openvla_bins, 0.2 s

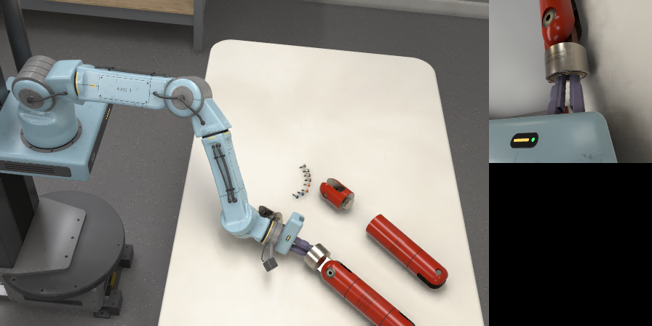R 163 223 1554, 90 44 1, -38 78 49, 7. Base. Camera 1317, 6 -67 -74

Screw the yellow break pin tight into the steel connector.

127 127 129 128 128 127 80 128 128 128
